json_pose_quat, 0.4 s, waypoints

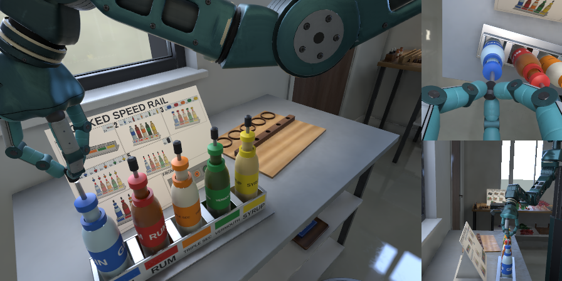R 612 339 303, 1 2 -100, -71 -71 -2, 9, tips 0 -15 151, 10 6 150, -11 6 150. Base. Camera 294 481 503, 42 -74 -52, -89 -46 -6
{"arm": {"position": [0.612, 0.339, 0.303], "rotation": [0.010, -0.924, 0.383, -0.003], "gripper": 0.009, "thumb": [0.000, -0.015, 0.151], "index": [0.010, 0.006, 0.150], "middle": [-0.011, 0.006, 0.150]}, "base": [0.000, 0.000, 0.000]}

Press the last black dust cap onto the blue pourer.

{"arm": {"position": [0.611, 0.337, 0.298], "rotation": [0.024, -0.923, 0.383, -0.004], "gripper": 0.000, "thumb": [0.000, -0.002, 0.144], "index": [-0.003, -0.004, 0.141], "middle": [0.003, -0.005, 0.140]}}
